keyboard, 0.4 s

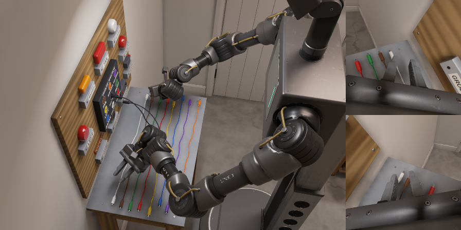R -71 1244 1168, -39 65 65, 89 9 44, 26. L -190 1228 691, -63 65 -43, -67 -16 73, 26. Base. Camera 2198, 1 78 63, 100 -1 0

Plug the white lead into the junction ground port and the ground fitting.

R> a28 f42 s4 i2 e12 l4 L> a12 f54 s20 k5 q11 l5
